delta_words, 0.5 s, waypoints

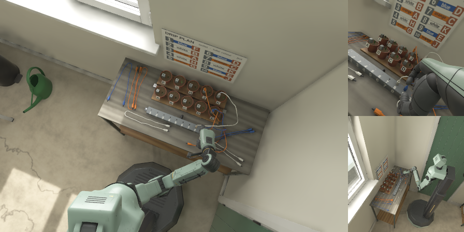R 136 1400 230, -18 97 15, 23 -11 97, 13, tips 22 34 129, 23 79 130, 8 52 90, -14 49 79. Base. Camera 1519, 0 97 24, 100 0 0

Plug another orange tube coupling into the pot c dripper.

R left 26 down 82 near 32 tipnear 3 cw 4 tipleft 11 open 1t500500500i500500500m500500500r500500500 B500500500
